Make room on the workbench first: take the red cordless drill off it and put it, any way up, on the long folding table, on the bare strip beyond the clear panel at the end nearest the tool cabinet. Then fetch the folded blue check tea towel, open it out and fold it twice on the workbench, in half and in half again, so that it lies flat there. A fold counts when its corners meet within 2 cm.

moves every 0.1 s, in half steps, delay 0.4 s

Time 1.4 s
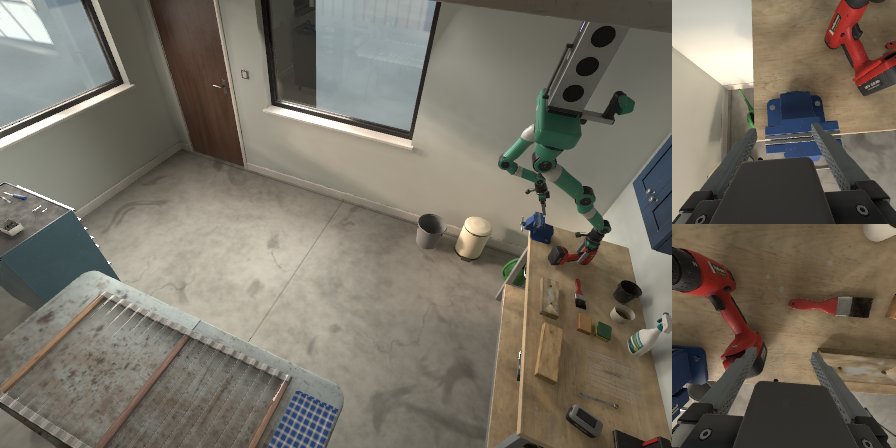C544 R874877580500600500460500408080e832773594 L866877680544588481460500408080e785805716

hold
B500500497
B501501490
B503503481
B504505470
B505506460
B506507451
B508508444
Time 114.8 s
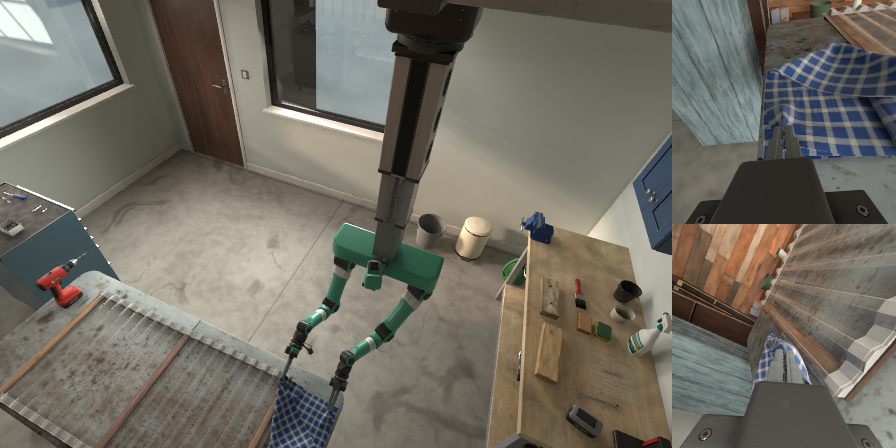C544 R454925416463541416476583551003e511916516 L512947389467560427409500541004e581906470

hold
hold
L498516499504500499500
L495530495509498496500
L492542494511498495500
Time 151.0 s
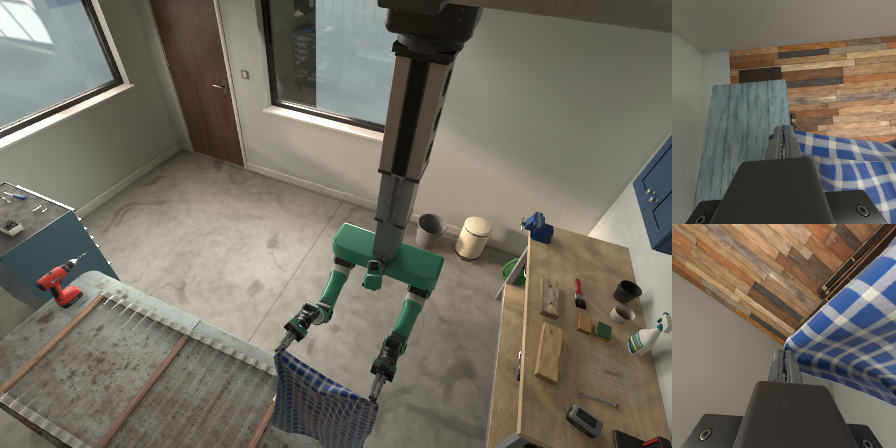C544 R464787386461465415571547448003e501860469 L544787349461466415409500542003e584860431

hold
hold
hold
hold
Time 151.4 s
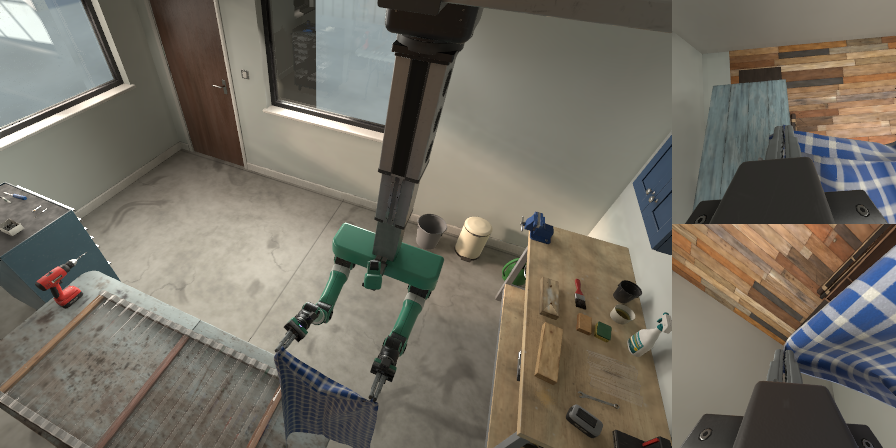C544 R465787386461465415571547448003e501860469 L544787349461466415409500542003e584860431

hold
hold
hold
hold
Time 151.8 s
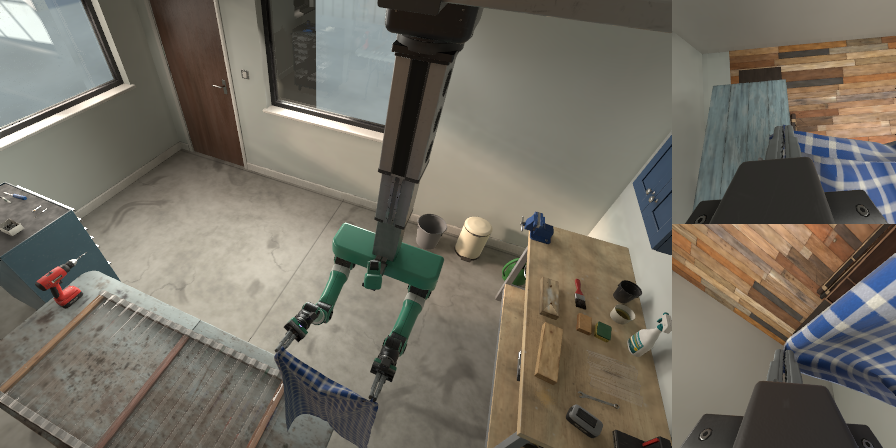C544 R465787386461465415571547448003e501860469 L544787349461466415409500542003e584860431

hold
hold
hold
hold
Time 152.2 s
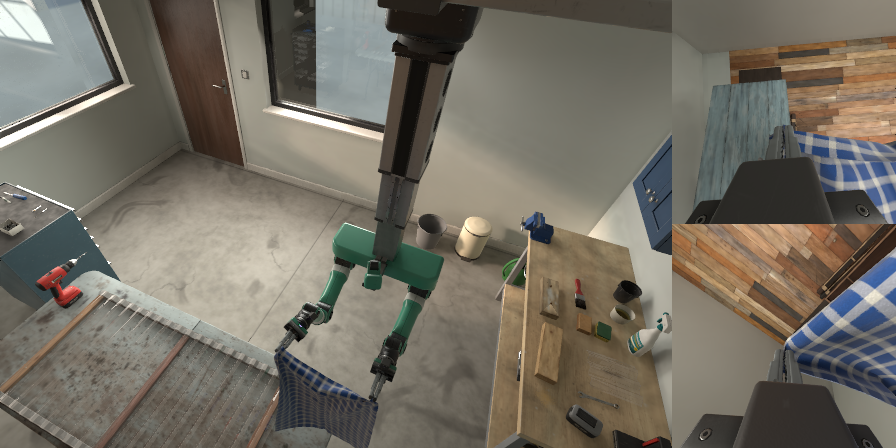C544 R465787386461465415571547448003e501860469 L544787349461466415409500542003e584860431

hold
hold
hold
hold
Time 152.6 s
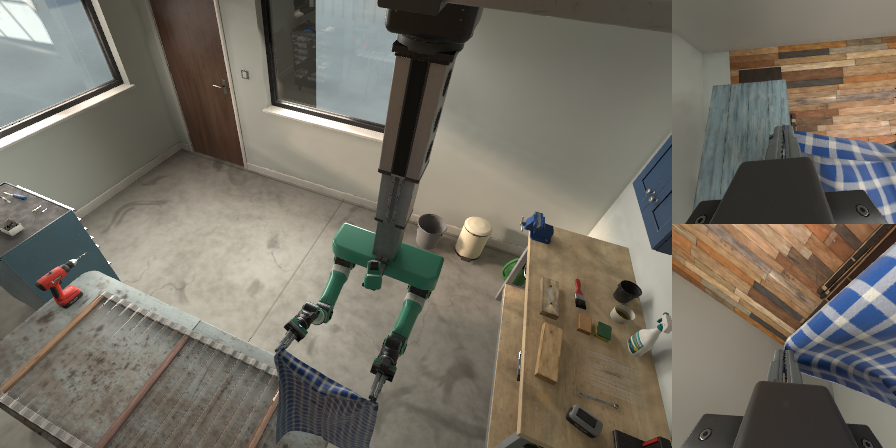C544 R465787386461465415571547448003e501860469 L544787349461466415409500542003e584860431

hold
hold
hold
hold
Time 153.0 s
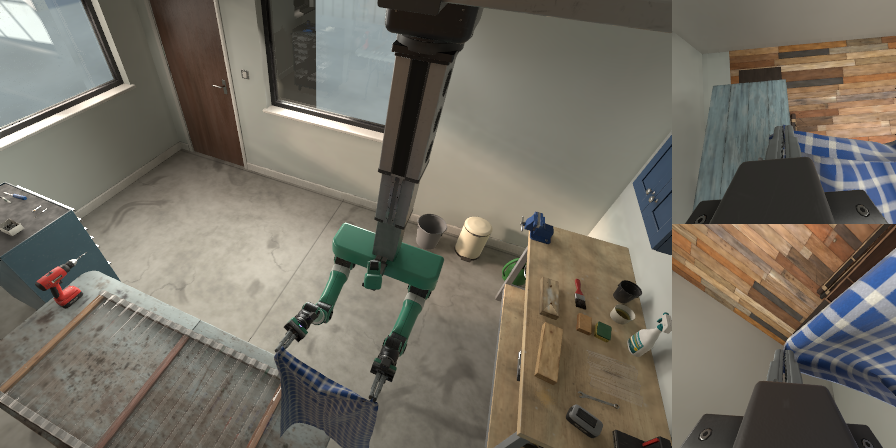C544 R465787386461465415571547448003e501860469 L544787349461466415409500542003e584860431

hold
hold
hold
hold
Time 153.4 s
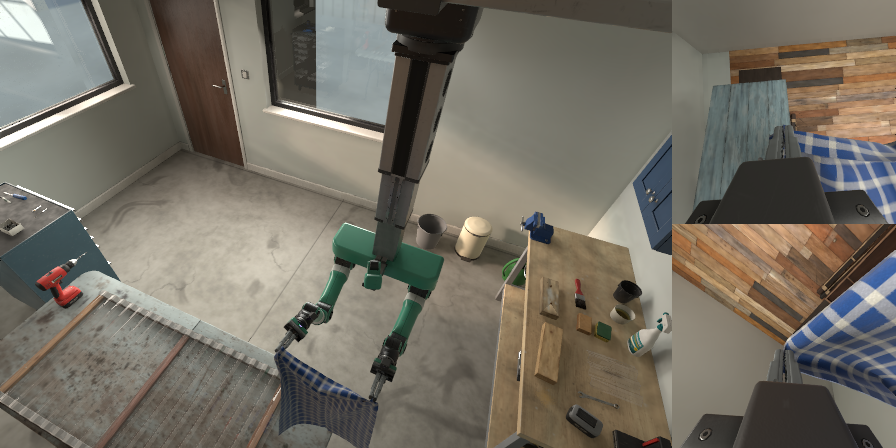C544 R465787386461465415571547448003e501860469 L544787349461466415409500542003e584860431

hold
hold
hold
hold
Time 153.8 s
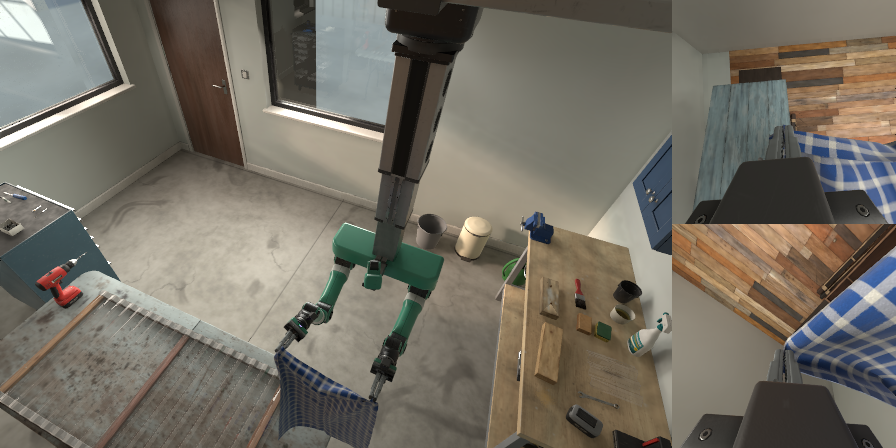C544 R465787386461465415571547448003e501860469 L544787349461466415409500542003e584860431

hold
hold
hold
hold
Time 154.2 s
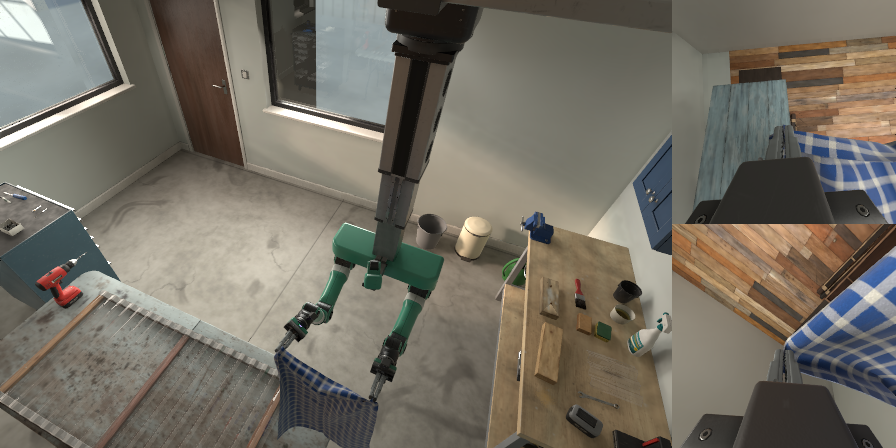C544 R465787386461465415571547448003e501860469 L544787349461466415409500542003e584860431

hold
hold
hold
hold
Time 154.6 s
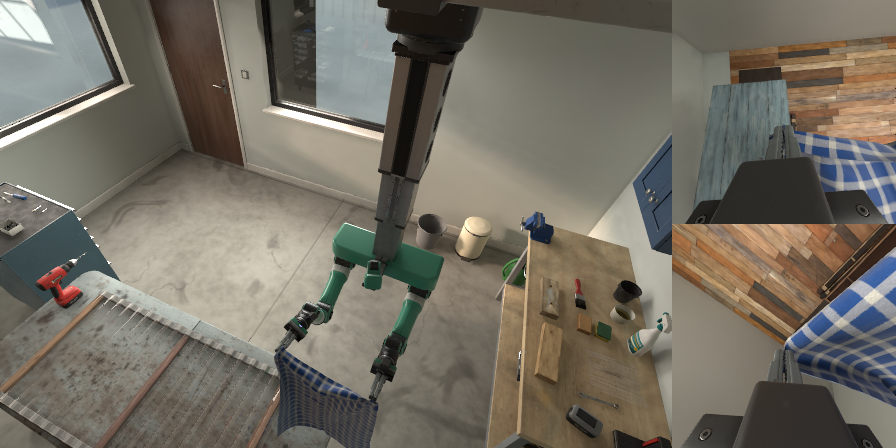C544 R465787386461465415571547448003e501860469 L544787349461466415409500542003e584860431

hold
hold
hold
hold
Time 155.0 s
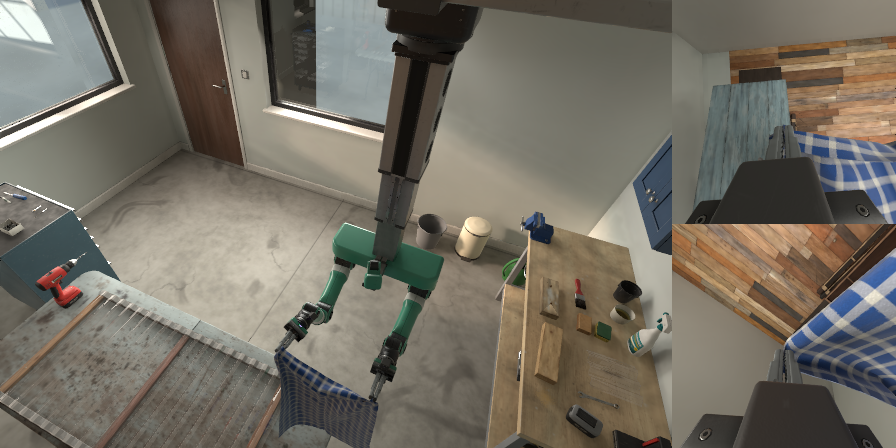C544 R465787386461465415571547448003e501860469 L544787349461466415409500542003e584860431

hold
hold
hold
hold
